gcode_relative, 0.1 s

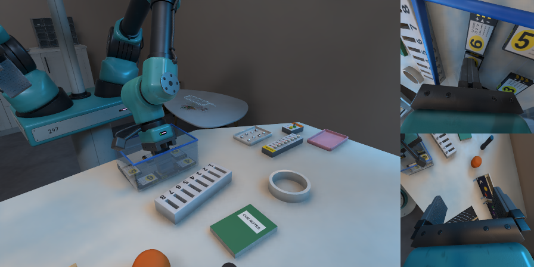R 600 -275 300, 54 31 -78, 83 -35 44, 94. L 606 -20 26, 39 -3 -92, -91 9 -39, 0. Camera 1059 -303 383, -66 60 -45, 68 73 -3

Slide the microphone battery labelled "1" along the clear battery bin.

T2 G91 G1 X-5.6 Y0.3 Z-0.3 A0.2 B1.8 C0.0 S0.0
